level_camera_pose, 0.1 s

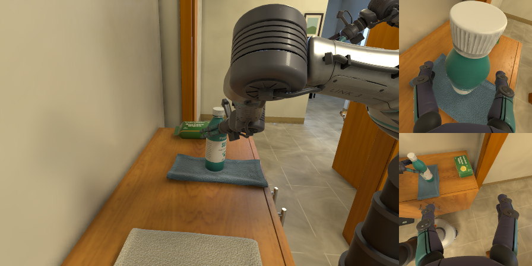R 395 22 747, -69 67 26, 25 -11 96, 83, tips 0 -50 96, 8 49 97, -8 49 97. L 57 238 584, -31 53 79, 93 0 37, 83, tips 0 50 96, 8 -49 97, -8 -48 97. Camera 371, 0 38 92, 100 -1 0
R599505437431567526525489596083t500500500i500500500m500500500 L514560396469553579593500537083t500500500i500500500m500500500

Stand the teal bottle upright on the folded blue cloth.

L514559396
